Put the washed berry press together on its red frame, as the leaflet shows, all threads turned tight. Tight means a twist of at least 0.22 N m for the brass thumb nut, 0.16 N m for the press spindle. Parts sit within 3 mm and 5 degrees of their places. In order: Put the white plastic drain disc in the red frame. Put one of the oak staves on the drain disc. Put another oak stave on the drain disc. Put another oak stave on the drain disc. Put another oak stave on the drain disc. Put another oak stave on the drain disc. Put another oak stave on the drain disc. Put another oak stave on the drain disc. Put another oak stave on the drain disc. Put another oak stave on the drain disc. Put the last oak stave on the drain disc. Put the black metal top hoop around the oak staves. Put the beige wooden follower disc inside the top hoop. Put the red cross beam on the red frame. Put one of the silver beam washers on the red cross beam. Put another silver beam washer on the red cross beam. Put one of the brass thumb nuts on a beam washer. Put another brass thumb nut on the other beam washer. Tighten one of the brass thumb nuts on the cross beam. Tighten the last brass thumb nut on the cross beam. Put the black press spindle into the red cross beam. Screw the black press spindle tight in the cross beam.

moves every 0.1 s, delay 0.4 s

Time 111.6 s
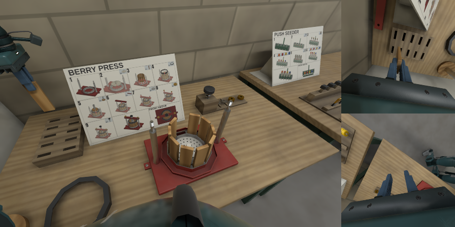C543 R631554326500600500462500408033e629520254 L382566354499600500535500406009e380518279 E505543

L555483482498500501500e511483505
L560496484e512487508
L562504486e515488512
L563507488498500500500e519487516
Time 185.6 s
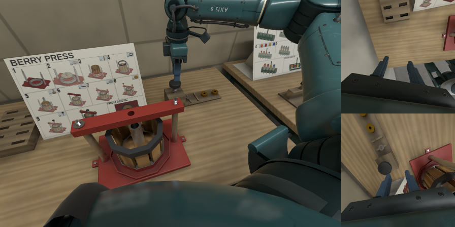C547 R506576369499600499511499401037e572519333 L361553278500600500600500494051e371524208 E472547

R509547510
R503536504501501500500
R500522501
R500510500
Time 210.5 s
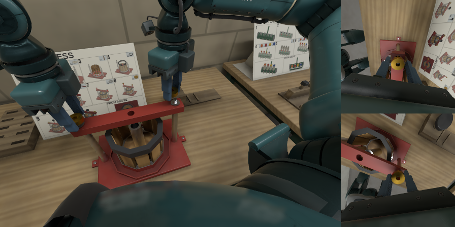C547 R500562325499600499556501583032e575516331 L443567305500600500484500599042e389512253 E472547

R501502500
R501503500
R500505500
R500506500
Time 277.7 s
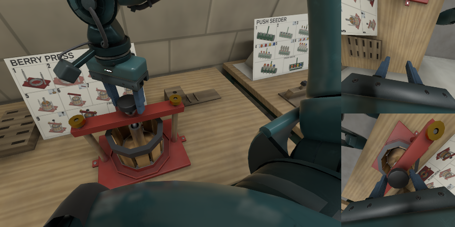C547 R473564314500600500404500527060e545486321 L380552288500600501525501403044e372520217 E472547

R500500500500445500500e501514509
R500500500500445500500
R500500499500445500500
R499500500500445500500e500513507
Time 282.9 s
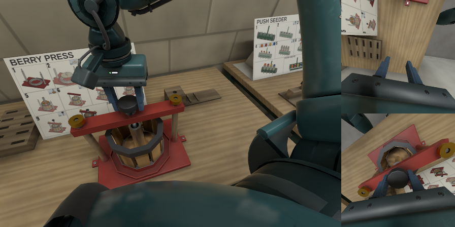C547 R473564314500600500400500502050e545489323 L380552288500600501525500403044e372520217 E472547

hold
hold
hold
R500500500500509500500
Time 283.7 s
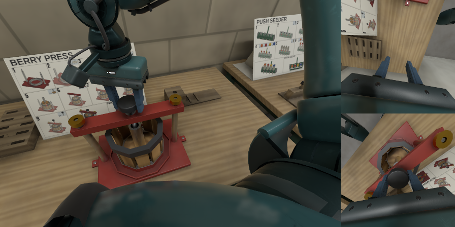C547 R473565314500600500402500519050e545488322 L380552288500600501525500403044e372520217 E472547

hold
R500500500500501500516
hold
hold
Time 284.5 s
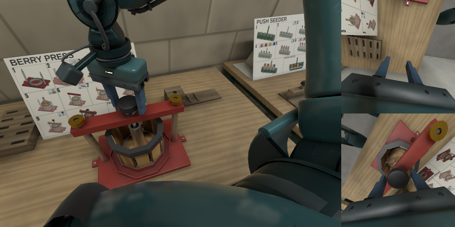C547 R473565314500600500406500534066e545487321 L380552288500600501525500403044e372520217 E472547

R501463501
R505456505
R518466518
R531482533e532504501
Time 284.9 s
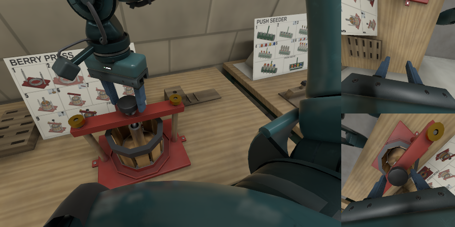C547 R473561314500600500406500534066e545486320 L380552288500600501525500403044e372520217 E472547

R538494541
R539498543
R539499543
R539499543
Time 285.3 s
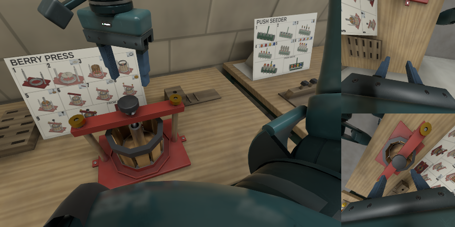C547 R479545320500600500406500533066e552483318 L380552288500600501525501403044e372520217 E472547

R539499543
R539500542e522513500
R536501539e517510499
R531502533
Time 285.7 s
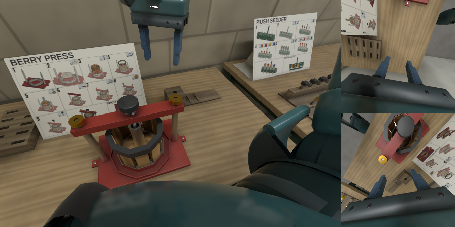C547 R496544339500600500406500533066e568489320 L380552288500600501525501403044e372520217 E472547

R521507523
R511511513
R504508505
hold
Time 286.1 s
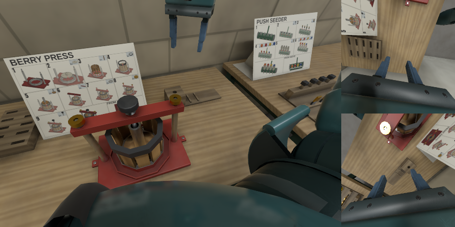C547 R512544357500600500406500533066e577496321 L380552288500600501525501403044e372520217 E472547

hold
hold
hold
hold
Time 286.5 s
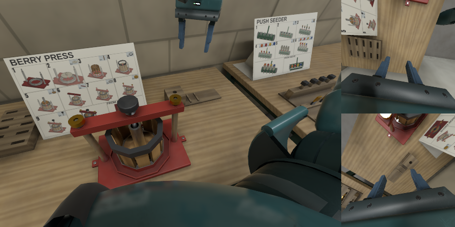C547 R517547362500600500406500533066e580499321 L380552288500600501525500403044e372520217 E472547

hold
hold
hold
hold
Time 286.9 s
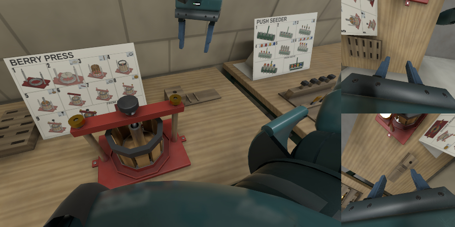C547 R517547362500600500406500533066e580499321 L380552288500600501525500403044e372520217 E472547

hold
hold
hold
hold
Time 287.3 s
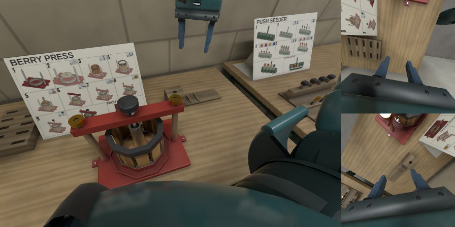C547 R517547362500600500406500533066e580499321 L380552288500600501525500403044e372520217 E472547

done
